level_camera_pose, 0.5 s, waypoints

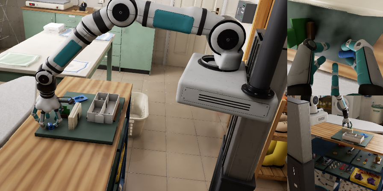R -371 665 986, -8 98 16, -70 6 -71, 54, tips 0 -35 147, 34 -9 145, 23 28 145, -20 28 147, -33 -11 147. Camera 1582, 4 45 89, 100 -9 0
R407666497492598516430506429054t500500500i500500500m500500500r500500500l500500500

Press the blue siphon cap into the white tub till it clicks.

R407662497492598516430506428055i499497501m498501502r500501500
